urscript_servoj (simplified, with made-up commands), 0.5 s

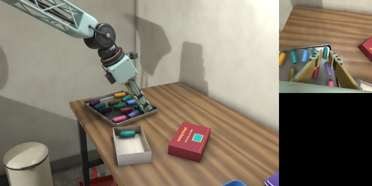R joints -9 60 61 -13 29 22, 1203 143 39, 51 -3 -86, -7 -100 0, 29. Torso joints 25. Base. Camera 747 -680 484, 43 82 -38, 89 -46 1
servoj([-0.1535, 1.0536, 1.0621, -0.2302, 0.5099, 0.3923])
rq_move(212)
set_torso([0.025])
set_base([0.000, 0.000, 0.0000])

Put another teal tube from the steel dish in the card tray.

rq_move(228)
